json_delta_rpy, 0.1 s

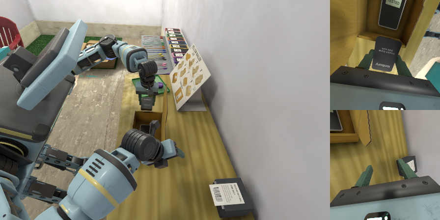R 631 -215 1031, 54 26 -80, 84 -4 55, 72. L 549 165 968, -1 0 -100, -100 8 1, 59. Base. Camera 533 -545 1582, 12 72 -68, 99 -10 7

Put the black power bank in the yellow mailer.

{"left": {"position": {"x": -1.0, "y": -28.4, "z": -1.5}, "grip": 0.48}}
